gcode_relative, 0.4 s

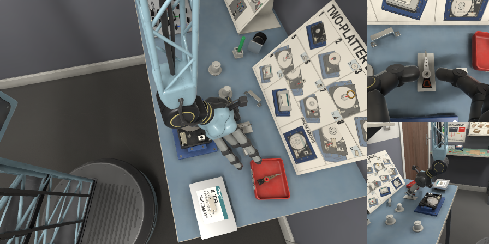R 623 349 56, 68 17 -72, 24 -97 0, 24, tips 0 -25 158, 30 121 160, 0 23 160, -30 124 157. Camera 472 103 658, -4 37 -93, 99 10 -1

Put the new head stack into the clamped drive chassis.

G91 G1 X-0.1 Y-0.2 Z-11.0 A0.0 B0.0 C0.0 S20.8
M100 (thumb) 0.0 0.1 -0.7
M100 (middle) 0.0 -4.2 -1.6
M100 (ring) 0.0 -0.8 1.1
